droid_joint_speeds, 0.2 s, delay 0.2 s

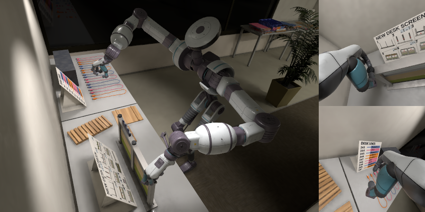R joints -22 134 45 107 -103 80 -71, 757 -328 354, 0 0 -100, 61 -79 0, 24, tips 24 27 134, 25 89 135, 9 54 92. L joints 130 79 -105 98 69 -57 41, 746 578 270, 1 0 -100, -97 -25 -1, 10, tips 24 -36 134, 27 -78 135, 9 -56 79. Torso joints 440. Base. Camera 1018 1007 1150, -41 -66 -63, -88 46 8

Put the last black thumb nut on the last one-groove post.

[0.00, 0.00, 0.00, 0.00, 0.00, 0.00, 0.00, 0.79, 0.000, 0.000, 0.000, 0.000, 0.000, 0.000, 0.000, 0.000, 0.000, 0.00, 0.00, 0.00, 0.00, 0.00, 0.00, 0.00, 0.85, -0.001, 0.019, 0.000, -0.006, -0.027, 0.001, 0.000, 0.003, 0.010, 0.000, 0.000, 0.000, 0.00]
